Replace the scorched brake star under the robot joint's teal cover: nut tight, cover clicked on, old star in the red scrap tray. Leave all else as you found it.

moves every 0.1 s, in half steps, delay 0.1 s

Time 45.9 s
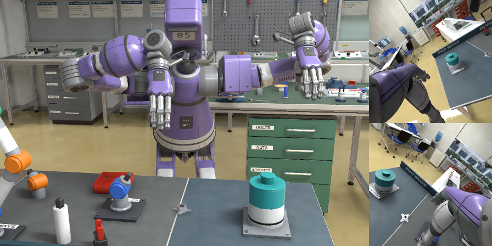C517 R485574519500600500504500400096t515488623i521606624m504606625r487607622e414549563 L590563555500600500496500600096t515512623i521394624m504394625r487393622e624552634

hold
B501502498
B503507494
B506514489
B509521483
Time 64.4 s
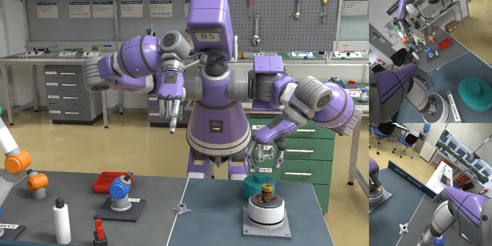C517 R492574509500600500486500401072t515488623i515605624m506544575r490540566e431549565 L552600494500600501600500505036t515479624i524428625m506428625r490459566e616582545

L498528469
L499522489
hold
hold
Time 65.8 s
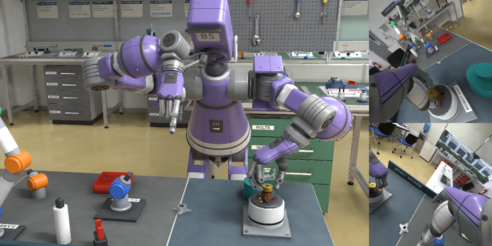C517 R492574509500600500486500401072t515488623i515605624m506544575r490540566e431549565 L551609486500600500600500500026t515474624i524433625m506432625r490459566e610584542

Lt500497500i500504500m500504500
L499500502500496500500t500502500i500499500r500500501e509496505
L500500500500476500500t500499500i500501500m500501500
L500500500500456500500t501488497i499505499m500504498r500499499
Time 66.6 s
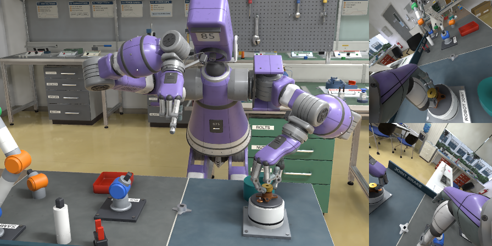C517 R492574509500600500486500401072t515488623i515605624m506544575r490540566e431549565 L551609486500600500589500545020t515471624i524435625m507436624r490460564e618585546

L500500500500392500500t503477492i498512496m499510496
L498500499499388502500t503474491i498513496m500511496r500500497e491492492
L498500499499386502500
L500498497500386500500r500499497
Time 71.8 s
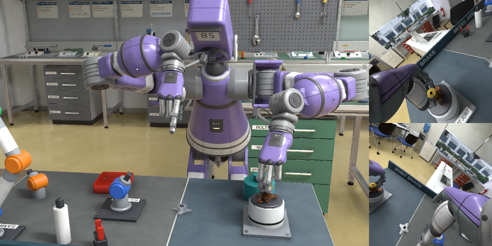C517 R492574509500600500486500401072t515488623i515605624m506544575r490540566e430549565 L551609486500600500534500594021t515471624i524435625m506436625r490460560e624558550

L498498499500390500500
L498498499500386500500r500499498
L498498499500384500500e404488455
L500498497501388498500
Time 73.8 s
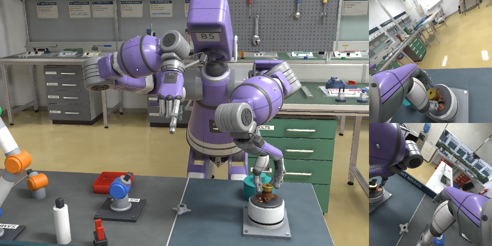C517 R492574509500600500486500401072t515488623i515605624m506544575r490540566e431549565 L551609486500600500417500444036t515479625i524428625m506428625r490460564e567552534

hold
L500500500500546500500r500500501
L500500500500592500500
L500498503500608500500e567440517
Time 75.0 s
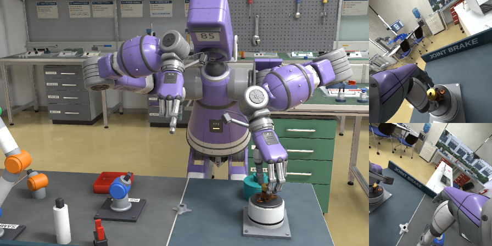C517 R492574509500600500486500401072t515488623i515605624m506544575r490540566e430549565 L550609486501600500474500596036t515479625i524428625m507428625r490460566e607543543

L503500500500604503500
L503502500500594500500e548522527
L501502498500586500500
L500500497502584501500
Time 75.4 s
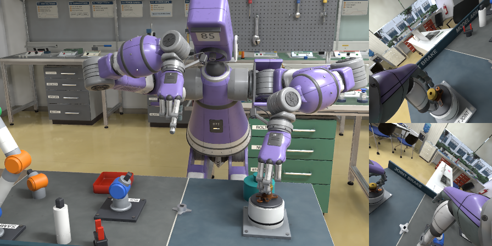C517 R492574509500600500486500401072t515488623i515605624m506544575r490540566e430549565 L551609486501600500546500589036t515479625i524428625m507428625r490460566e622550550

L500500497502582501500
Re500500500 L501500498500582500500e496558483
L500502500500590500500t500494500i500505500m500505500e478578471
L503504500500600500500i500510500
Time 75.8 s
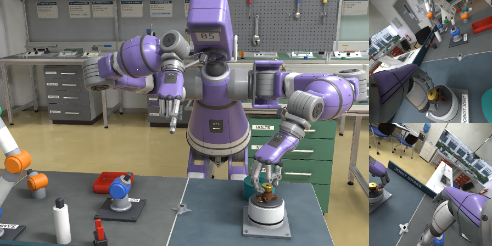C517 R492574509500600500486500401072t515488623i515605624m506544575r490540566e430549565 L551609486501600500589499546036t515479625i524428625m507428625r490460566e623558549

L500502500500586503500i500505500m500505500
L497498500499544502500t500495500i500505500m500505500
L499500502500490497500t500498500i500501500m500501500
L500500500500436497500t501493498i500504499m500502499r500500499
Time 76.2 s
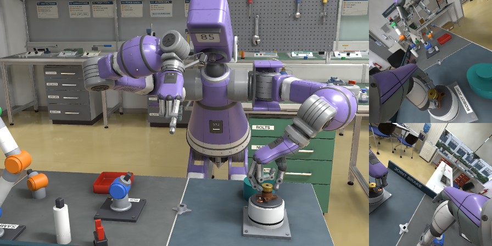C517 R492574509500600500486500401072t515488623i515605624m506544575r490540566e431549565 L551609486499600500600501502024t515474625i524435626m507435625r490460566e616567543

L500500500500408500500t502488497i499505498m499503498r500500497
L500498500499406502500t503486496i499506498m499505498e539468531
L500498500499408502500i499507498r500500497
L499498502500410500500t502486496i499508498m500505498r500500497
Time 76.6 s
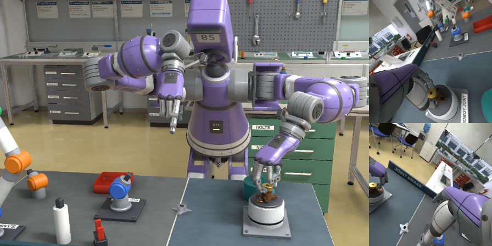C517 R492574509500600500486500401072t515488623i515605624m506544575r490540566e431550565 L551609486501600500579499561021t514472624i524436625m506436625r490460563e624563549

L497498500502412501500e491468498
L498498499500406500500t503487497r500500497
L498498499500398500500r500500497e455472472
L498498499500390500500
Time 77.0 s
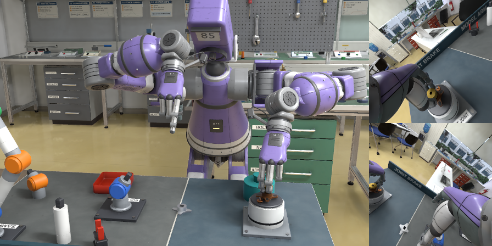C517 R492574509500600500486500401072t515488623i515605624m506544575r490540566e431549565 L551609486500600501523499597021t513472624i524436625m506436624r490460560e623556549

L498498499500388500500r500499497e421478457
L498498499500386497500
L498498499500386497500
L498498499501386498500t505486496r500499499e401496465
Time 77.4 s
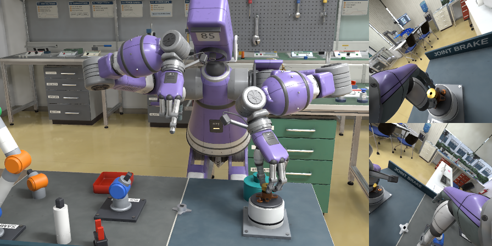C517 R492574509500600500486500401072t515488623i515605624m506544575r490540566e431549565 L551609486499600500444500583021t513472624i524437625m506436624r490459557e607552541

L500500500503388500500e395474476
L499500502501386498500e390460487
L500498500501386498500e389470492
L498498499501388498500t503492498i499504499m500503499
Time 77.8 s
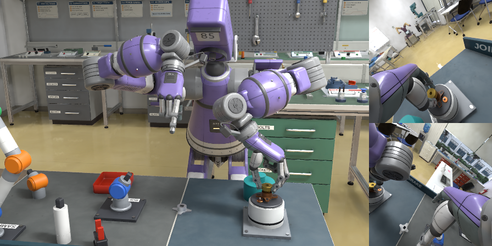C517 R492574509500600500486500401072t515488623i515605624m506544575r490540566e431549565 L551609486499600499401500514021t513472624i524437625m506436624r490458556e586548535

L498498499501388498500t500499500i500501500m500501500e414536490
L500498500502408501500t500501500i500499500m500499500e431528494
L497498500502454501500t501502500i500498500m500498500
L497498503502484501500t501502500i500497500m500498500
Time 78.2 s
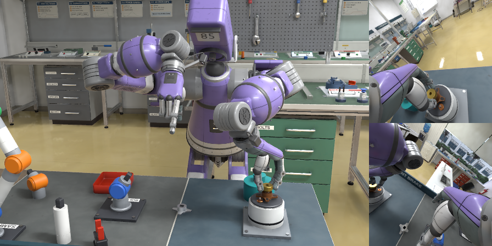C517 R492574509500600500486500401072t515488623i515605624m506544575r490540566e431549565 L551609485500600499416500446023t512474624i524436625m506434625r490458556e569551534

L497500503t501503500i500497500m500498499
Lt501505500i500494500m500495500r500501503
Lt501504500r500501505
L500500500500522500500r500500506
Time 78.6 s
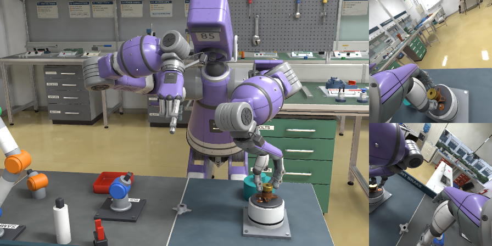C517 R492574509500600500486500401072t515488623i515605624m506544575r490540566e431549565 L551609486500600500417500444032t514477624i524431625m506430624r490458557e567552534

L500500500500566500500t501501500r500501506e536460507
L500498500500598500500r500501505
L500500500500608500500i499499500e565444519
L500500500500610500500r500500502
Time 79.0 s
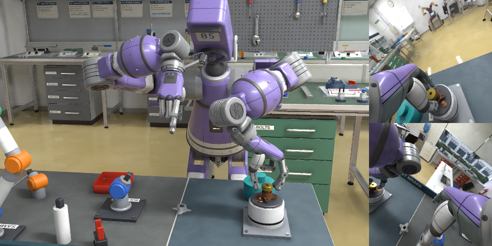C517 R492574509500600500486500401072t515488623i515605624m506544575r490540566e430549565 L551609486500600500400500493035t515479624i524429625m506428625r490460565e574545535

L500500503502610501500r500500501e589478519
L500500503502610501500e605508516
L500500500500610500500
L500502500500610500500
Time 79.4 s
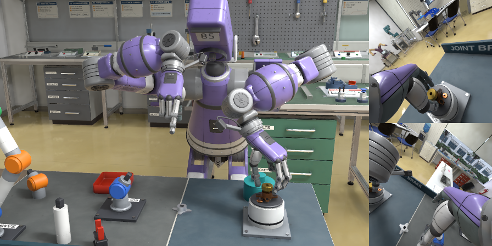C517 R492574509500600500486500401072t515488623i515605624m506544575r490540566e430549565 L551609486500600500428500569036t515479624i523428625m506428625r490460566e593540539

L499500502500610500500e603532533
L502500501500610500500
L503502500502608501500
L501502498500604503500e565530535
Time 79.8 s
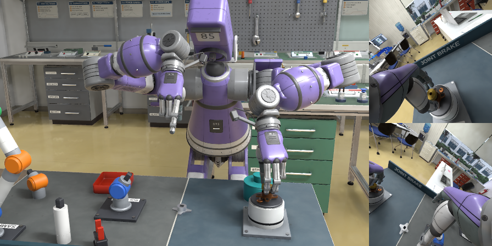C517 R492574509500600500486500401072t515488623i515605624m506544575r490540566e430549565 L551609486501600500502500600036t515479624i523428625m506428625r490460566e614546546

L501500498500590503500
L501500498502584501500
L501502498502582501500
L500502497500582500500
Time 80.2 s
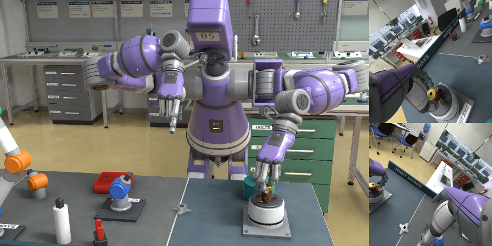C517 R492574509500600500486500401072t515488623i515605624m506544575r490540566e430549565 L551608486500600500564499577036t515479624i523428625m506428625r490460566e624552551

Re500500500 L501502498500584500500t500498500i500502500m500501500e488560480
L500500500500596500500t500492500i500508500m500507500e467574464
L502502501500600500500t500499500i500501500m500500501
L499502502499572502500t501494499i500502499m500502499r500500499
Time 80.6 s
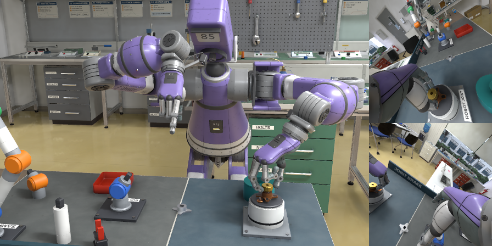C517 R492574509500600500486500401072t515488623i515605624m506544575r490540566e431549565 L551609486500600500598500521028t515475624i523432625m506432625r490460566e621563547

L497500500499524502500t500498500i500503500m500502500r500500501
L500500500501466498500t500497500m500505500r500500501
L501500498500420497500t500502501r500500501
L500500500498402499500i500504500m500504500e550470537
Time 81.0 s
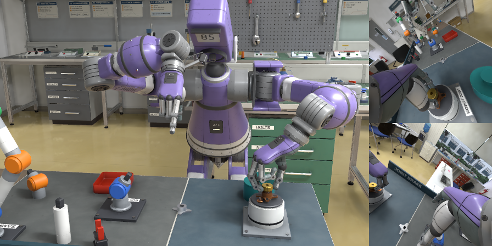C517 R492574509500600500486500401072t515488623i515605624m506544575r490540566e431549565 L551609485500600501598500520024t514474624i523434626m506434625r490460567e618566544

L499498502499406502500t501495499i500502499m500501499r500500499
L499498502499408502500t501488497i499504498m500503498r500500497
L500498500502412501500t502484496i499505498m500504498e500466506
L500498500502410501500t502487497m500505498r500500497
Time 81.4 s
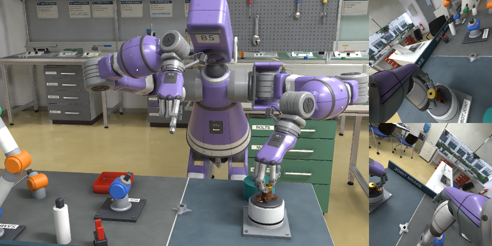C517 R492574509500600500486500401072t515488623i515605624m506544575r490540566e431550565 L551609486500600500563500577022t514472624i523436625m506435625r490460565e625560550

L498498499500402500500i499507498m500506498r500500497e467470480
L498498499500394500500t501488497i499508498m500507498r500500497
L500498497498390499500r500500497e432476460
L500498497498388499500r500500497
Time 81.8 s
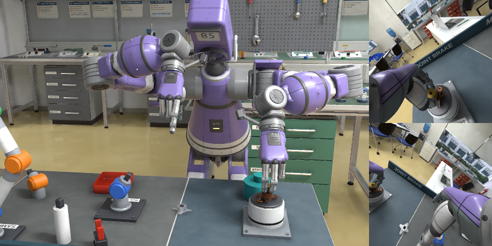C517 R492574509500600500486500401072t515488623i515605624m506544575r490540566e430549565 L551609486499600501495499600021t514472624i524436625m506435625r490460561e619554547

L500496500498384499500e407484458
L500498500501386498500i499506499r500499497
L500498500501388498500e395486469
L499498502501386498500e394466483
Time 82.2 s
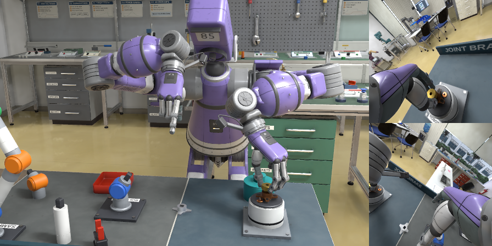C517 R492574509500600500486500401072t515488623i515605624m506544575r490540566e431549565 L551609486499600500422499563021t514472624i524437625m506436625r490459558e600552538

L499498502501388498500t503486496i499506498r500499499e393468490
L500498500501386498500e399486495
L500496500500388500500
L500498500500392500500r500499499e421532493
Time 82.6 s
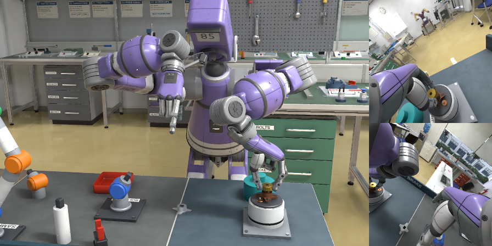C517 R492574509500600500486500401072t515488623i515605624m506544575r490540566e431549565 L551609486500600500401500484021t515472624i524437625m507436625r490458557e578547535

L500496500500426500500
L497492500e475500502
L500492500500496500500
hold
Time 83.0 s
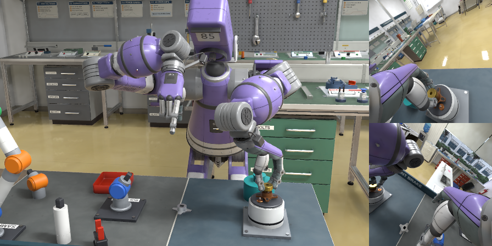C517 R492574509500600500486500401072t515488623i515605624m506544575r490540566e431549565 L551608486500600500417500444021t515472624i524436625m507435625r490457556e567551534

L500494500
hold
Lt501488497
L500496500t501494499i499503499m500503499
L500500500t500501500i500499500m500499500
hold
Lt500502500i500498500m500498500
L500500500500528500500t500502500i500498500m500498500
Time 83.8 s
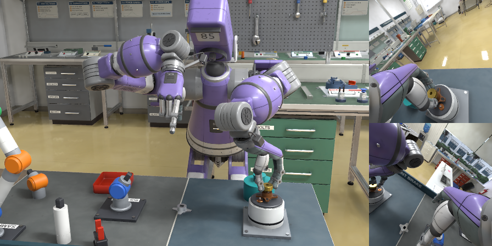C517 R492574509500600500486500401072t515488623i515605624m506544575r490540566e431549565 L551608486500600500417500444024t515473624i524434626m507434626r490457556e566551534

L500502500500572500500t500503500i500497500m500497500
L500500500500602500500t500505500i500494500m500494500r500502504e559440517
L499500502500610500500t500504500i500495500r500501505
L500500503502612501500m500497500r500500506
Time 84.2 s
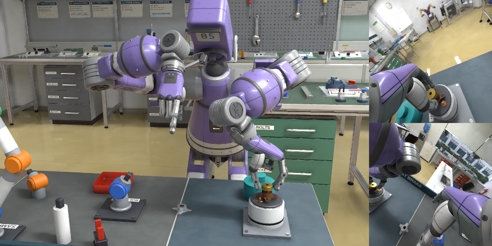C517 R492574509500600500486500401072t515488623i515605624m506544575r490540566e430549565 L551608485500600500400500497032t515477624i524430626m507429626r490458558e574544536

L500502503502610501500r500501506e598492515
L500500500500612500500r500501505e609510517
L500502500499612502500e614528521
L500500500500610500500r500501502
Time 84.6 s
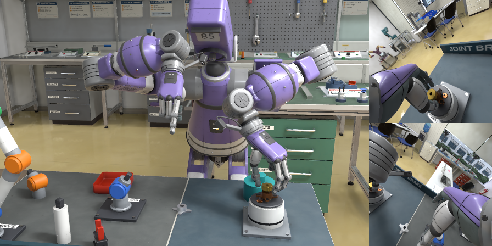C517 R492574509500600500486500401072t515488623i515605624m506544575r490540566e430549565 L551609486500600500423500564036t515479624i524428626m507427626r490459564e593540540

L502500501500610500500
L502500501502610501500
L502502501502608501500e575526538
L501502498500598500500
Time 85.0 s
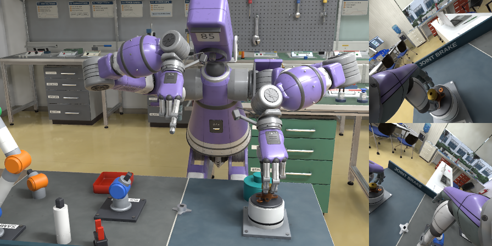C517 R492574509500600500486500401072t515488623i515605624m506544575r490540566e430549565 L551608486500600500506500600036t515479624i524428626m507427626r490460566e615546547

L501502498500588503500
L501502498502584501500
L501502498502582501500
L500502497502582501500e498546487
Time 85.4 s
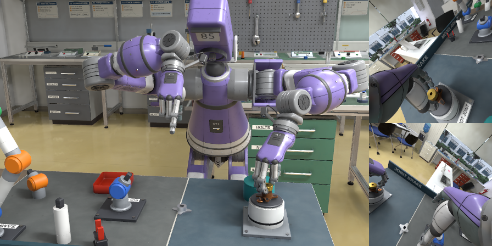C517 R492574509500600500486500401072t515488623i515605624m506544575r490540566e430549565 L551608486500600500566500575036t515479624i524428626m507427626r490460566e624552551

Re503504497 L501502498500586500500t500497500i500504500m500504500e485566477
L500502500500598500500t500491500i500506500m500506500e463570463
L500502500500598500500t500493500
L499502502499564502500t500496500i500506500m500506500
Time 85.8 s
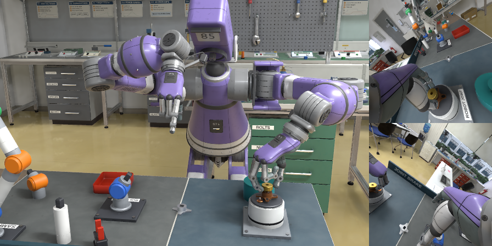C517 R492574509500600500486500401072t515488623i515605624m506544575r490540566e431550565 L551609486500600501598500518027t515474624i524432626m507432626r490460566e621564547

L497498500499514502500t500500499i500501500m500501500
L500500500500454497500t500495498i499502499m500502498r500500499
L501500498500414497500t500489497i499504498m500504497r500500497e550476534
L500498500500406500500t501486497i499506498m499506498
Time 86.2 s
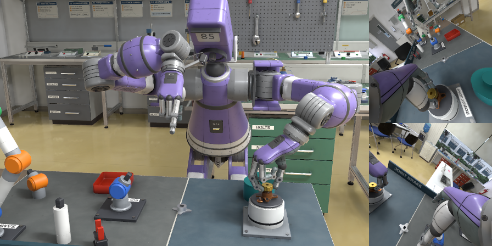C517 R492574509500600500486500401072t515488623i515605624m506544575r490540566e431550565 L551609486500600500599500515024t515474624i524435625m507434625r490460566e618566545

L500498500499406502500r500500497
L498498499499408502500t502488497i499506498r500500497
L498498499499410502500t502488497i499507498r500500497e499464504
L498498499500410500500m500505498r500500497
